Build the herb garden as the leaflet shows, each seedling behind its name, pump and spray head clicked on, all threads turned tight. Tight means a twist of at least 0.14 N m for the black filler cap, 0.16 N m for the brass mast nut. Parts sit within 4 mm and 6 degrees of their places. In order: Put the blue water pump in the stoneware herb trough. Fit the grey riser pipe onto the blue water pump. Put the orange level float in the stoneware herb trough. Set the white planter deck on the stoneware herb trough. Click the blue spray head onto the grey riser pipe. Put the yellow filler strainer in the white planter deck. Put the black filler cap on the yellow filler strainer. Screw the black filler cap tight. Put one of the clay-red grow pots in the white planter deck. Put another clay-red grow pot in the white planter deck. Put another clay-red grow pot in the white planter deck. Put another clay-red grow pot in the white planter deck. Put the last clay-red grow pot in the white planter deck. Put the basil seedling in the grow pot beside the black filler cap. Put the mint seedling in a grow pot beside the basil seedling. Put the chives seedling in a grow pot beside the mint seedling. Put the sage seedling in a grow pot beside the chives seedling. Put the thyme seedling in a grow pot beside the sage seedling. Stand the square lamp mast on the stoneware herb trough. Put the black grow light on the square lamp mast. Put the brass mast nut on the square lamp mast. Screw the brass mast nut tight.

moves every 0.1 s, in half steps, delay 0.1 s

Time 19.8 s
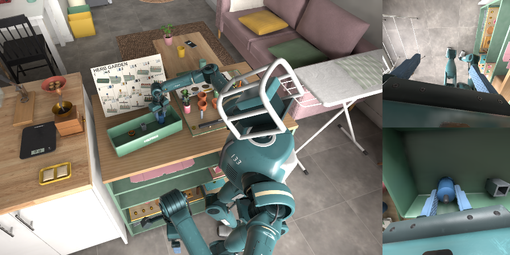C548 R450784522499600501424500435046e523709528 L484723332500600501493499600110e525687271

hold
R502492499
R502474499
R503452501
R504434499
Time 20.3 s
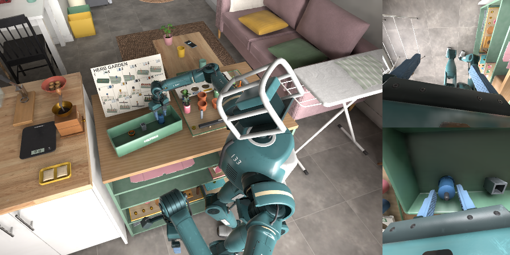C548 R450778522499600501424500434046e525707529 L484723332500600501493499600110e525687271

R519432494499500498486
R550440485
R581458479
R605476479
R620492487
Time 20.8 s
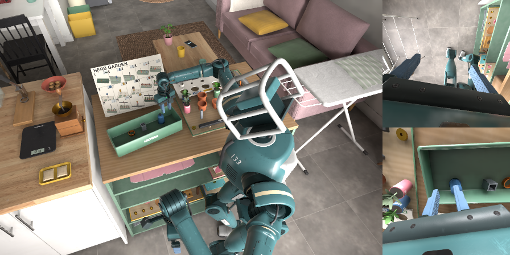C548 R466765519499600501424500435032e541702532 L484723332500600501493499600110e525687271

R626500497
R626506510e623480490
R624510523
R615514533
R601520537
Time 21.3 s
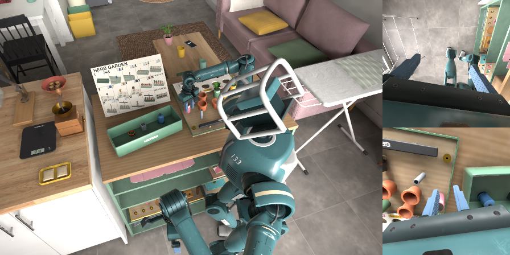C548 R499766523499600501424500435032e573696529 L484723332500600501493499600110e525687271

R579526534
R549528526
R524524515
R508512506
hold
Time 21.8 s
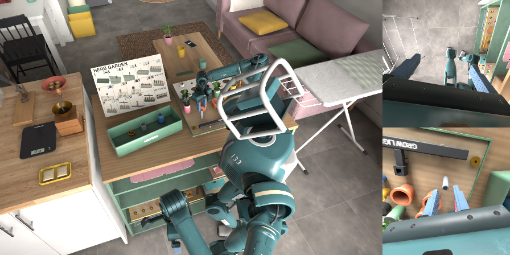C548 R511772529500600500425500434032e583692525 L484723332500600501493499600110e525687271

R500500500
hold
R500504500
R500514500498498501500e496508501
R500526500e497510503
R500536500
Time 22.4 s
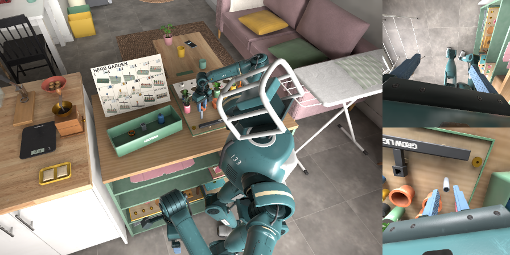C548 R511774529500600500425499434032e582693525 L484723331500600501493499600110e525687271

R500540500
R500536500
R500524500
hold
hold
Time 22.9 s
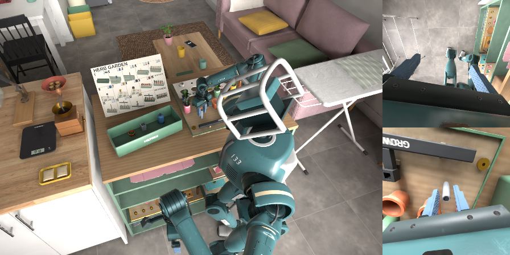C548 R511783529499600500425499434032e579694526 L484723332500600501493499600110e525687271

R500500500500500500468
hold
hold
hold
hold
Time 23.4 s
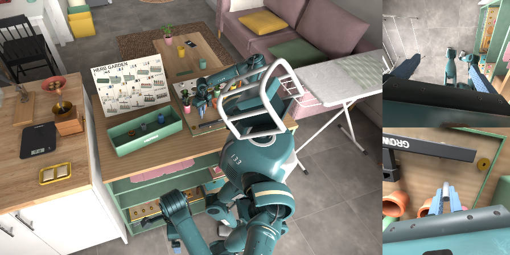C548 R511783529499600500425499434014e579694527 L484723332500600501493499600110e525687271

hold
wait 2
R500482500
R498462501
R494440500e516500492
R482424498e511502496
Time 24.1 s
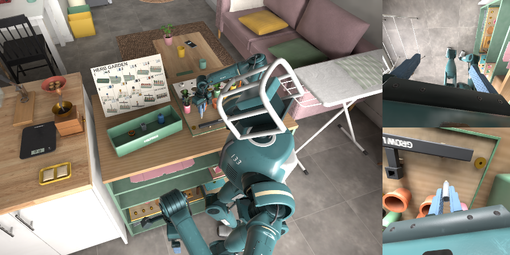C548 R511775529499600500425499434014e582694525 L484723332500600501493499600110e525687271

R454422495e476504510
R423430492e443514526
R401448489
R386460488
R382472488
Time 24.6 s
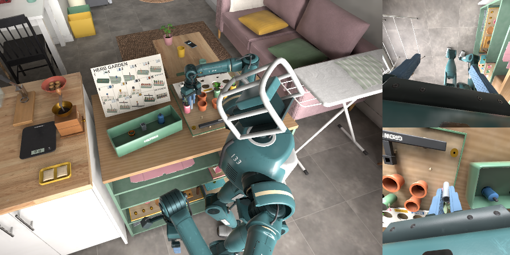C548 R490758527500600499425499434014e565697531 L484723332500600500493500600110e525687271

R380478488
R380484488
R384490489
R395502489
R411516492
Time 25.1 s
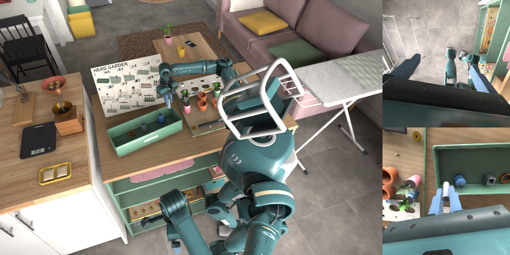C548 R459755523500600499425500434014e534703531 L484723332500600500493500600110e525687271

R441526495
R472528499
R492518501
R498506501500502500500
hold
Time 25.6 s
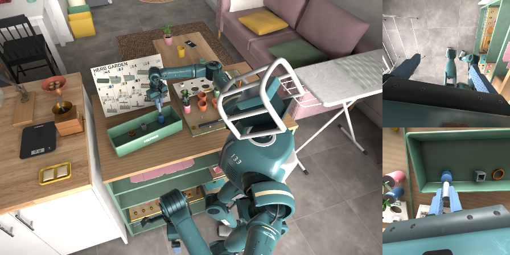C548 R450759522500600500424500434014e526705529 L484723332500600501493499600110e525687271

hold
R500512500
R500526500
R498532501
R499528503
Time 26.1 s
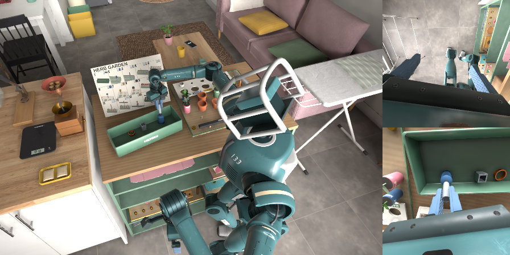C548 R450764522500600500424500435014e526706529 L484723332500600501493499600110e525687271

R501526502
R500524500
R500514500503500501500
hold
R501500502500500500500
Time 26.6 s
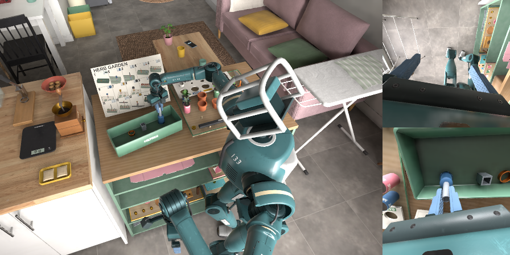C548 R450768522499600501424500435014e525707529 L484723332500600501493499600110e525687271

R500500500
R500500500500500500512
hold
hold
hold
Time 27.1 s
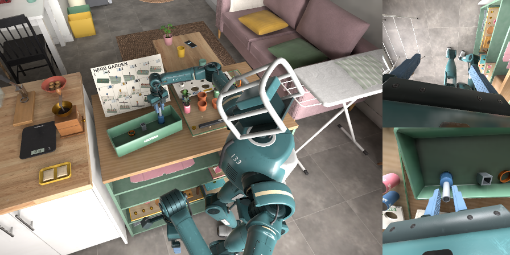C548 R450768522500600500424500435026e526707529 L484723332500600501493499600110e525687271

R500498500
R500482500
R500462500
R504446501
R513438506500502500500
R539446521500508500500
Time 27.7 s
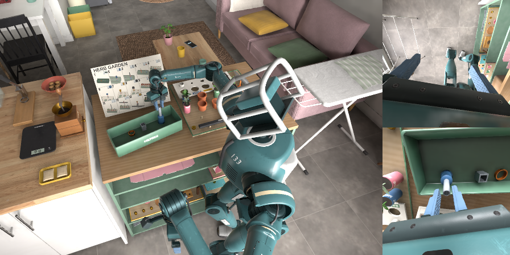C548 R451760522499600500424500435026e527705530 L484723332500600501493499600110e525687271

R567462536499516498500
R589476550499524498500
R602484558500532500500e604480513
R610490562500536500500e609484505
R612494561500538500500e606486495
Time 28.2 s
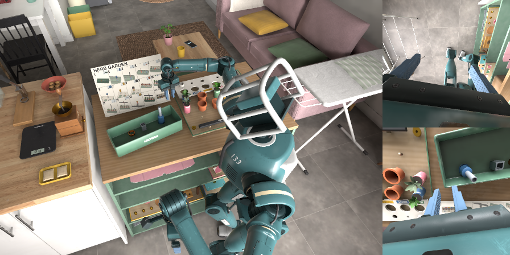C548 R472751535499600501412500452026e551700533 L484723332500600501493499600110e525687271

R609498560500540500500e597484488
R609502560499542498500e597488482
R609502560499544498500
R610502562500546500500
R610504562500546500500
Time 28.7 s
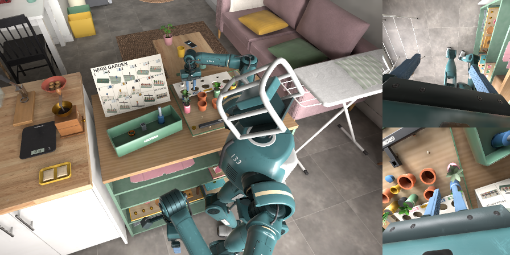C548 R501751552499600500401500489026e576696528 L484723332500600501493499600110e525687271

R610504562500546500500
R607504561500546500500e557498470
R609506560499546498500e546500474
R610506562499544498500e538502476
R608506563500542500500e533502478
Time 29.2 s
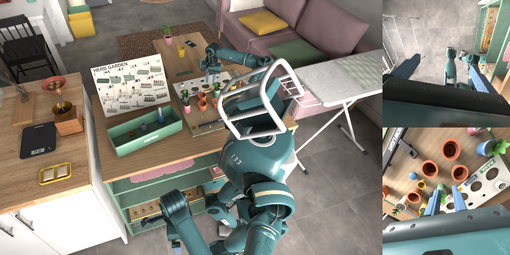C548 R531753569500600500405500532026e591695521 L484723332500600501493499600110e525687271

R610508562502542499500e526504483
R609512560502540499500
R607514561500536500500
R605518561500534500500
R595524556502528499500
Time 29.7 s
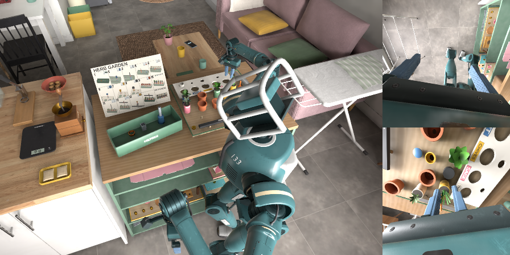C548 R561756586499600500423500564026e594696519 L484723331500600501493499600110e525687271

R579528547501522497500
R553528533499514498500
R529526518500506500500
R511516507502502499500
hold
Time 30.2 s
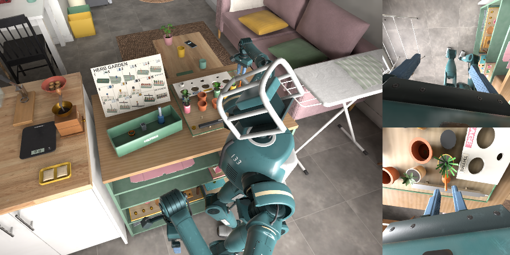C548 R577763595499600499434500575026e590700521 L484723332500600501493499600110e525687271

R500500500
hold
R501502502
R503508501
R505514502e500514500
R504520501
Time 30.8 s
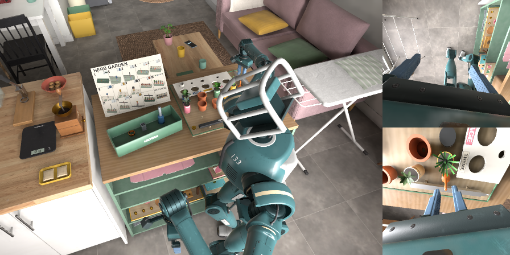C548 R577764595500600500434500575026e590701521 L484723332500600501493499600110e525687271

R500526500
R500536500
R500544500
R500540500
R501530502
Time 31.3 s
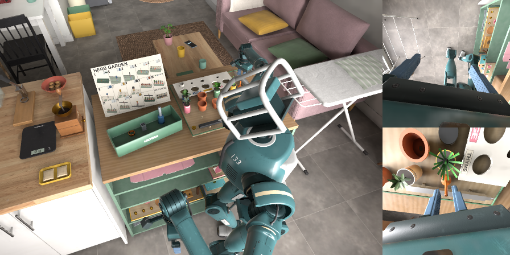C548 R577773595500600500434500575026e589706522 L484723332500600501493499600110e525687271

R500516500
hold
hold
R500498500502500499474
hold
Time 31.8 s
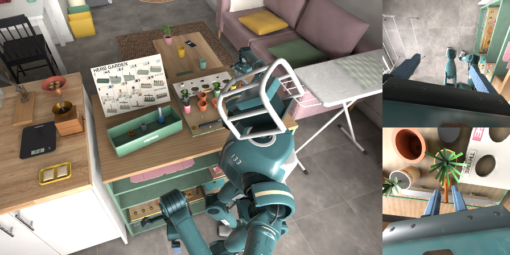C548 R577776595500600500434500575026e589707522 L484723332500600501493499600110e525687271

R500500500500500500500
hold
hold
hold
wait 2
R498482501
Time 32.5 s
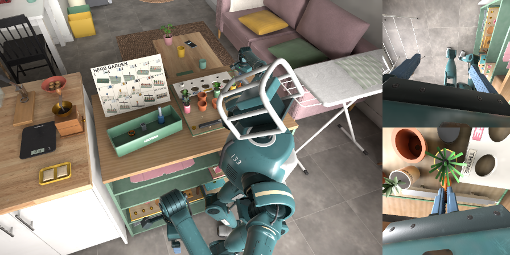C548 R577776595500600501434500575006e589707522 L484723332500600501493499600110e525687271

R498458501
R500428500
R502404499e507458496
R499392498e503452497
R497394497e499454498
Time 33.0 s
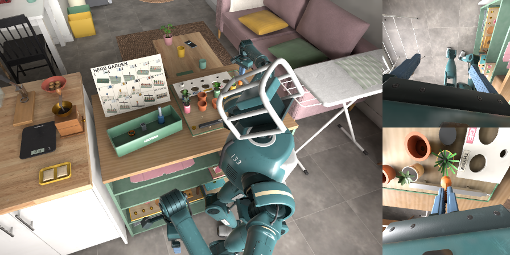C548 R577759596500600501434500575006e591697521 L484723332500600500493500600110e525687271

R482414489
R464440476
R438462456
R415478438500502500500
R401490428
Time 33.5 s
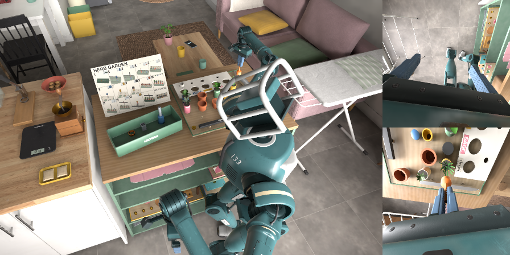C548 R567741588501600501434500575006e595689517 L484723332500600500493500600110e525687271

R397498421498502501500e510494492
R396502419498502501500e505500496
R398506418498504501500e497502503
R400508416
R398510417498502501500
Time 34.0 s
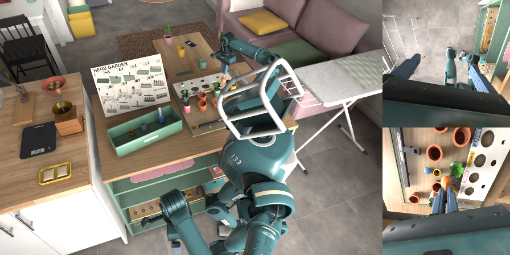C548 R540741567501600501436500577006e596687516 L484723332500600500493500600110e525687271

R398512417500502500500
R398512417500504500500e461502528
R400512418e452510533
R399514420498502501500
R398514423498502501500
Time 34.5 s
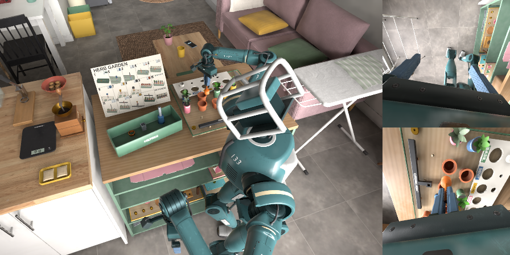C548 R514744544501600501438500578006e584688523 L484723332500600500493500600110e525687271

R396514424500504500500
R396514425501504502500
R393514429e399536532
R391514434498502501500
R388516437500504500500
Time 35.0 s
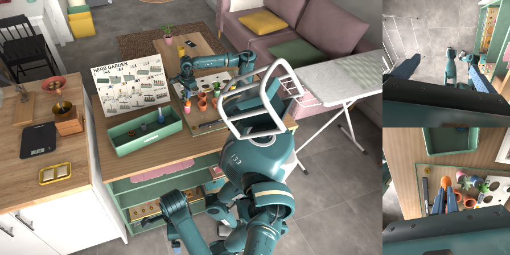C548 R488747525500600501440500580006e563692531 L484723331500600500493500600110e525687271

R386518439501504502500
R386518444
R384518451500502500500
R379520455500504500500e374538465
R379522461e385530455
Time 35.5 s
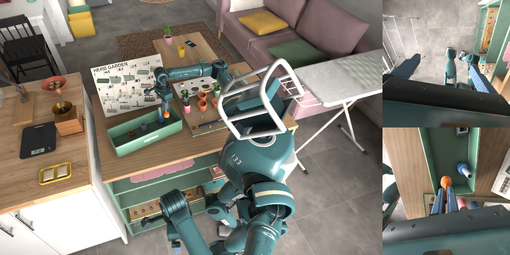C548 R454752507501600500442501582006e522708528 L484723332500600500493500600110e525687271

R376522466
R375528473501502502500
R375532481
R389536489
R405536494499500504500
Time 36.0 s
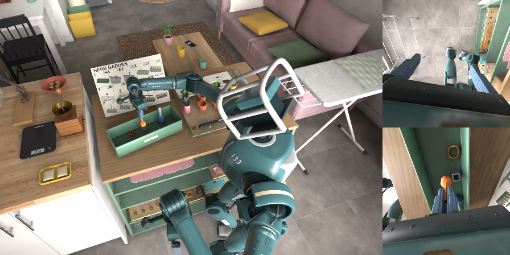C548 R422759499502600500444501583006e493713508 L484723332500600500493500600110e525687271

R434536499
R463532504501500502500
R485520505
hold
hold
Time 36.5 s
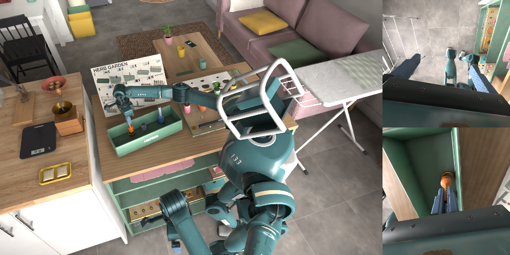C548 R409766498500600500444500583006e485713497 L484723332500600500493500600110e525687271

hold
R499510504503500501500
R498522505
R498528505503500501500
R498530501
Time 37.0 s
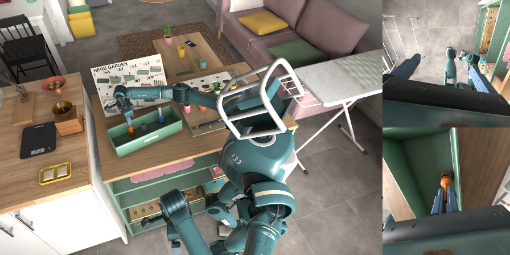C548 R409769499500600501444499583006e485715497 L484723332500600501493499600110e525687271

R500526500501500502500
R500522500
R501516502
R499506503
hold
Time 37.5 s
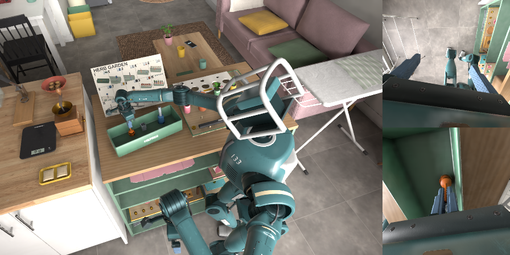C548 R409775499499600501444498583006e485717496 L484723332500600501493499600110e525687271

hold
R501502502502500499511
hold
hold
hold
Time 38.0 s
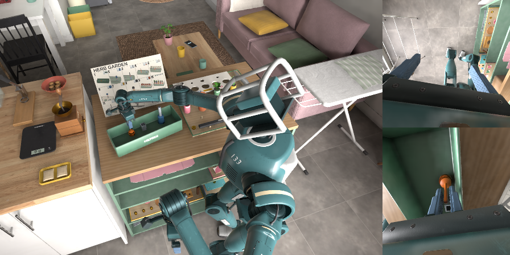C548 R409775499499600502444498583017e485717496 L484723332500600501493499600110e525687271

R498496501
R498480501
R499460498
R501430497
R501410497
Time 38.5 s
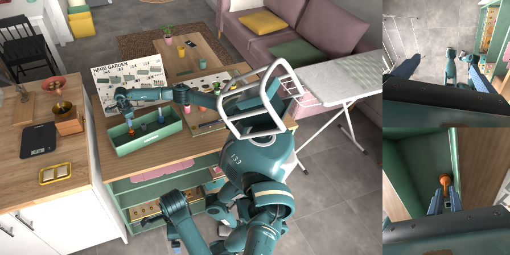C548 R409767499499600502444498583017e485713498 L484723332500600501493499600110e525687271

R502404499
R508416504500502500524
R527440524500510500500
R550464546500518500500
R572484568500528500500
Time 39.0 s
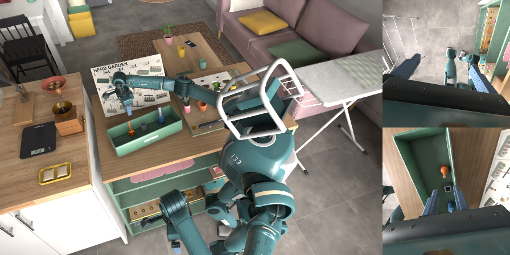C548 R415747504499600502450497587041e490706505 L484723331500600501493499600110e525687271

R587494580497536499500
R593502587497542499500
R595506586499546498500
R595510588500550500500
R595510586500552500500
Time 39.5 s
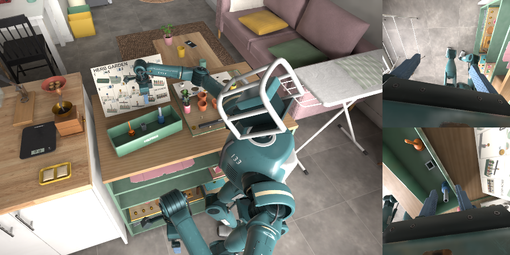C548 R439748527499600502488498599041e514707524 L484723332500600501493499600110e525687271

R593512587499554498500
R593514587497556499500
R593516587498556501500
R595516586500556500500
R592516585499556498500
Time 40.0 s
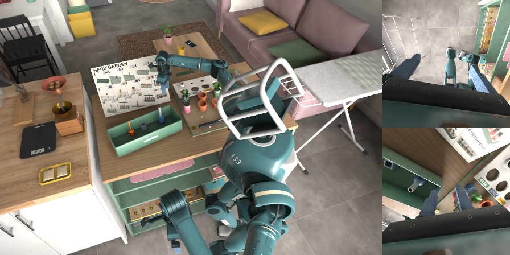C548 R464752551499600501539500592041e538702532 L484723332500600501493499600110e525687271

R593516587499556498500
R593518587500554500500
R593520587500552500500e549484500
R592524585500550500500
R590528585500546500500
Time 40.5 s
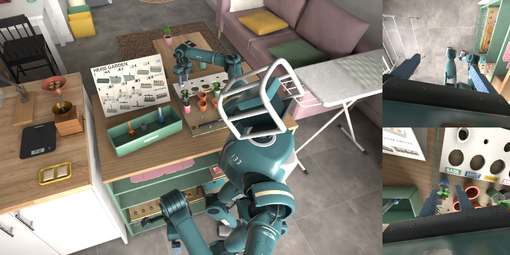C548 R489758575500600500579500562041e552697533 L484723332500600501493499600110e525687271

R590532584500542500500
R587540580500538500500
R574548568500530500500
R556560553499520498500
R531572530502510499500
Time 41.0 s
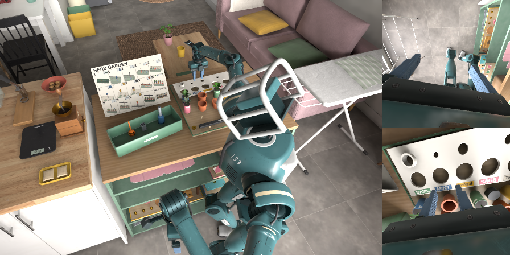C548 R510770595500600499594501534041e550699533 L484723332500600501493499600110e525687271

R510580511
R503566501
R500546500
R500524500
hold
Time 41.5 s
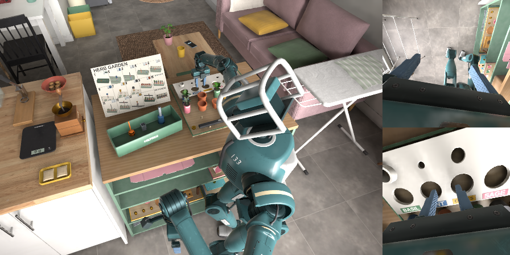C548 R511785596500600500594500533041e544704533 L484723332500600501493499600110e525687271

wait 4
R497500499
hold
hold
hold
R502512499
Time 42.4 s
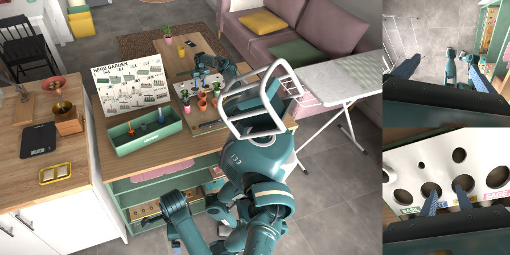C548 R511785596500600500594500533041e544704533 L484723332500600501493499600110e525687271

R503522501
R501528502501500497500
R501524502
R500514500
hold
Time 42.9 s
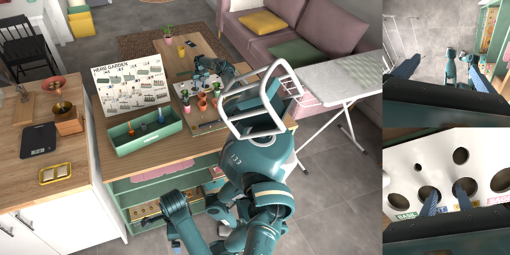C548 R511790596501600501594499534041e541706532 L484723332500600501493499600110e525687271

hold
R500500500501500502460
hold
hold
hold
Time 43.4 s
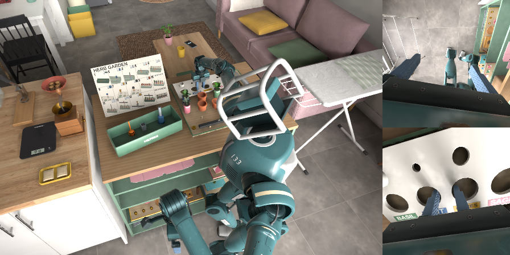C548 R511790596500600501594500534023e541706532 L484723332500600501493499600110e525687271

hold
hold
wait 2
R500484500
R500462500
R500430500
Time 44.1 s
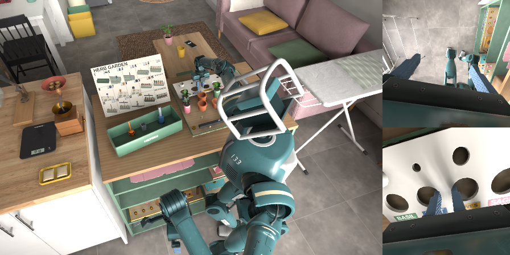C548 R511788596500600501594500534022e543704533 L484723332500600500493500600110e525687271

R501404497
R501388489500500500500
R499386479e556468498
R496402457
R492426433500498500500
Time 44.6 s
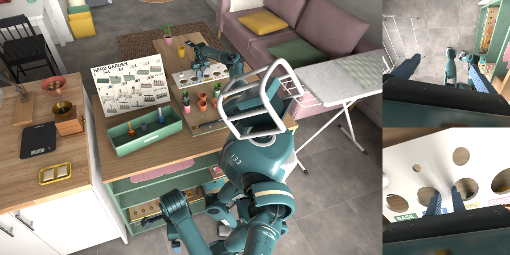C548 R511762593500600501594499533022e558694532 L484723332500600500493500600110e525687271

R485456408
R475480390500496500500
R463494384498494501500e538482487
R452496385497494499500e517496494
R441494389497494499500
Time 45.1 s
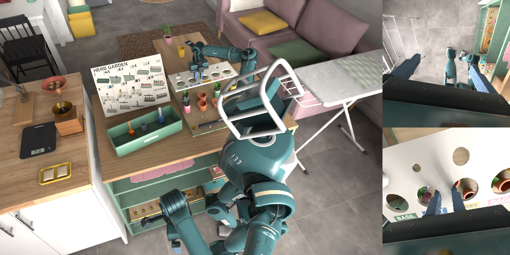C548 R505754566500600501593500536022e570688529 L484723332500600500493500600110e525687271

R432494394498494501500
R423496397498494501500
R416496404499494498500
R410496410499492498500
R406494418500492500500
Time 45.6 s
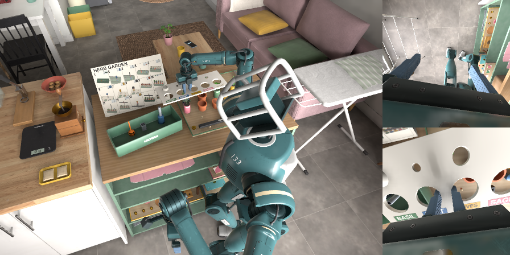C548 R486752539501600501592499540022e558692532 L484723332500600500493500600110e525687271

R406494422498494501500
R403494425498494501500
R399494427501494502500
R399494427501494502500e388550481
R400496429501494502500e390540470
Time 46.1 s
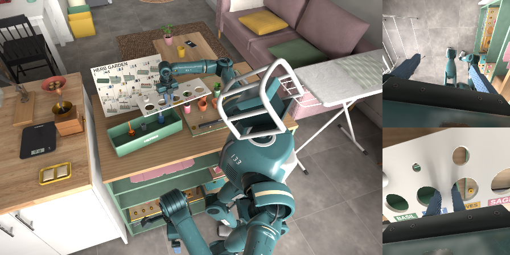C548 R459751518501600500589499545022e530706530 L484723332500600500493500600110e525687271

R400496429501494502500e387532458
R401502426500496500500e394528449
R405506425500496500500e395520441
R417512431501496502500e413512443
R431516441501496502500
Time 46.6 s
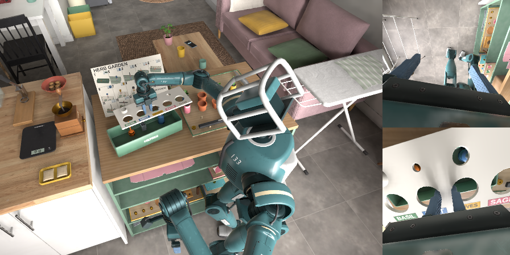C548 R433752498501600500587499549022e503713516 L484723332500600500493500600110e525687271

R454520459
R475522477
R491514492
hold
hold
